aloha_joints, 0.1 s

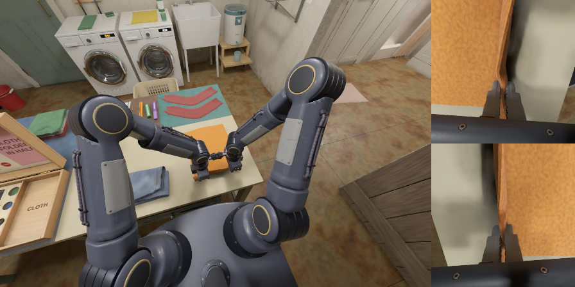R joints 6 38 7 129 -64 27 -29, 344 -188 845, 1 0 -100, 100 0 1, 5. L joints -26 58 14 110 -51 37 -7, 343 -43 845, 0 0 -100, -100 0 0, 7. Torso joints 554. Base. Head -16 56. Camera 42 -21 1556, 54 -16 -83, -28 -96 0
[-0.459, 1.007, 0.242, 1.921, -0.898, 0.647, -0.120, 0.06, 0.107, 0.671, 0.126, 2.243, -1.123, 0.475, -0.509, 0.04, 0.554, 0.000, 0.000, 0.000, -0.282, 0.971]

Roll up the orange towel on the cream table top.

[-0.450, 1.012, 0.248, 1.913, -0.889, 0.658, -0.134, 0.06, 0.112, 0.677, 0.134, 2.233, -1.105, 0.493, -0.526, 0.00, 0.554, 0.000, 0.000, 0.000, -0.282, 0.971]
